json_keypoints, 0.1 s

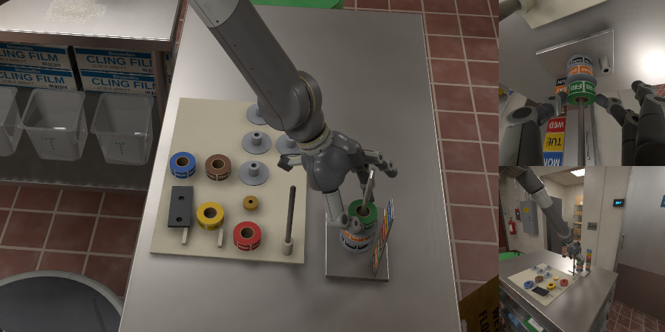R 722 -315 114, 40 -37 -84, 73 68 5, 48, tips 0 -37 176, 30 96 176, 0 34 178, -30 94 176. Base. Camera 233 -884 1137, 26 57 -78, 91 -41 1
{"arm": {"points": [674.7, -270.4, 214.4, 697.5, -338.4, 112.3, 747.5, -292.1, 115.5], "thumb": [0.0, -37.2, 175.6], "index": [30.3, 95.7, 175.8], "middle": [0.0, 34.3, 177.8], "ring": [-30.3, 94.3, 175.9]}, "base": [0.0, 0.0, 0.000]}

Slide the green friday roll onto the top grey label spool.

{"arm": {"points": [674.6, -270.7, 209.3, 702.9, -333.5, 107.4, 742.3, -297.0, 110.1], "thumb": [0.0, -29.2, 174.1], "index": [30.3, 95.4, 175.9], "middle": [0.0, 20.8, 174.5], "ring": [-30.3, 94.4, 175.8]}}
